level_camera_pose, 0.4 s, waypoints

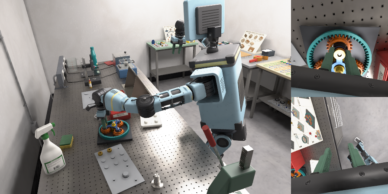R 218 468 1651, -16 98 10, 94 12 32, 41. L -297 760 1114, 0 100 0, 7 0 100, 26. Base. Camera 833, -2 46 89, 100 5 0
R554617663484598510594512532041 L426690529500600500507500600026 B500500500

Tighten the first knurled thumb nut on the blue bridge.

L426690529500600500508500600041
